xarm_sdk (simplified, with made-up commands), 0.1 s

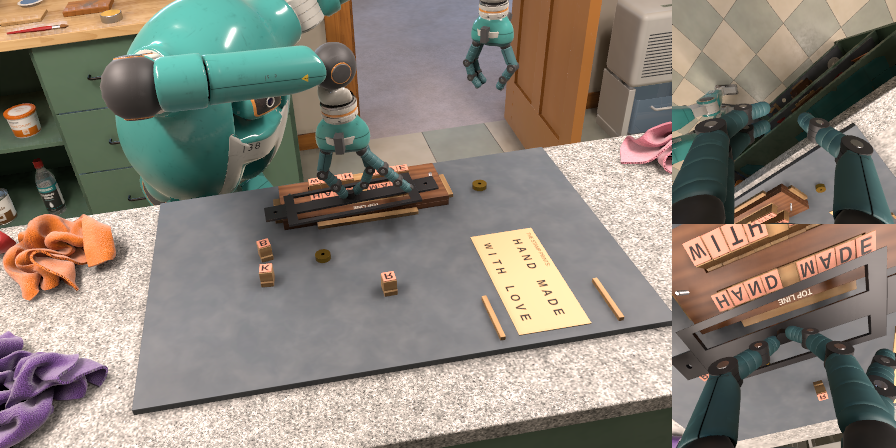R 510 -165 958, 3 3 -100, 87 49 4, 52, tips 0 -13 146, 12 9 148, -12 102 130. L 534 327 965, 1 0 -100, 100 -2 1, 30, tips 0 24 146, 12 -23 147, -12 -23 147. Base. Camera 1116 -920 1605, -52 61 -60, 80 60 -9
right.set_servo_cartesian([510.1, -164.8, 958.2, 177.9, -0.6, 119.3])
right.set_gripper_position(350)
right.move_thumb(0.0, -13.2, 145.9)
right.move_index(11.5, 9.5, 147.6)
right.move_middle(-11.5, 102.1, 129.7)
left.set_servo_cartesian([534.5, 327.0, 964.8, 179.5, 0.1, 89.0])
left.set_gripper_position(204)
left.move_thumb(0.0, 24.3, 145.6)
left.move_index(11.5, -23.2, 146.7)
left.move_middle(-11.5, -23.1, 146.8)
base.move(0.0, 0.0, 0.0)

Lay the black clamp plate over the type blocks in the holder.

right.set_servo_cartesian([486.0, -116.7, 958.2, 177.2, -0.8, 118.8])
right.set_gripper_position(250)
right.move_thumb(0.0, -5.4, 142.9)
right.move_index(11.5, -2.8, 142.3)
right.move_middle(-11.5, 104.0, 128.5)
left.set_servo_cartesian([534.4, 327.1, 964.5, 179.5, 0.1, 89.0])
left.set_gripper_position(208)
left.move_thumb(0.0, 24.0, 145.5)
left.move_index(11.5, -22.5, 146.7)
left.move_middle(-11.5, -22.4, 146.8)
